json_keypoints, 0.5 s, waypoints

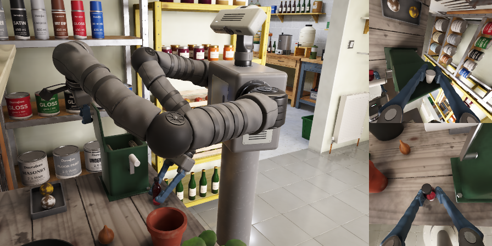R 357 170 911, 59 24 -77, 38 -93 0, 28. L 569 53 1157, 1 -59 -81, 26 -78 57, 15. Camera 450 990 1452, -20 -92 -33, -98 21 2
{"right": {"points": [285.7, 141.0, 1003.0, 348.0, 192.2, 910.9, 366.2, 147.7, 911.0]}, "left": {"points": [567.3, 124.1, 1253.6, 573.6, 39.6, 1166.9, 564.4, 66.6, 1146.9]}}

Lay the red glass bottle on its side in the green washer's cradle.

{"right": {"points": [284.0, 138.3, 1026.4, 344.9, 184.7, 932.0, 357.4, 147.6, 929.9]}, "left": {"points": [566.2, 125.1, 1253.0, 570.7, 46.4, 1161.9, 565.4, 62.1, 1150.4]}}
